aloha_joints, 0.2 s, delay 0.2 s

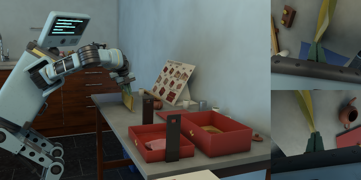R joints -25 138 61 104 96 -69 -33, 577 -231 112, 29 -1 -96, 96 1 29, 2. L joints 133 3 -89 78 83 -89 -15, 576 -52 110, 28 0 -96, -96 -1 -28, 2. Torso joints 302. Base. Camera 171 -1700 479, 28 93 -22, 96 -29 1
[2.319, 0.044, -1.558, 1.354, 1.444, -1.552, -0.255, 0.02, -0.429, 2.402, 1.059, 1.812, 1.682, -1.209, -0.572, 0.02, 0.302, 0.000, 0.000, 0.000]

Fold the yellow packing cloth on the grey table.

[2.304, 0.074, -1.595, 1.511, 1.359, -1.526, -0.122, 0.01, -0.417, 2.347, 1.016, 1.972, 1.533, -1.137, -0.427, 0.00, 0.302, 0.000, 0.000, 0.000]
